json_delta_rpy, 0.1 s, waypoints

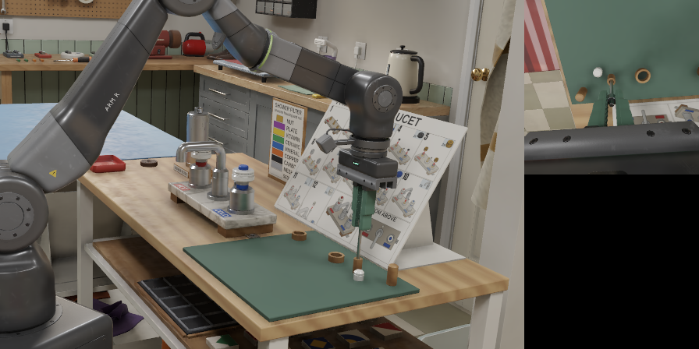R 509 -388 105, 0 0 -100, 46 89 0, 10. Base. Camera -631 -896 495, 82 52 -25, 55 -84 6

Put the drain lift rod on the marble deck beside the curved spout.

{"arm": {"position": {"x": 0.3, "y": -0.5, "z": 12.5}, "grip": 0.00}, "base": {"forward": -0.1, "left": -0.1, "turn_left": 0.0}}
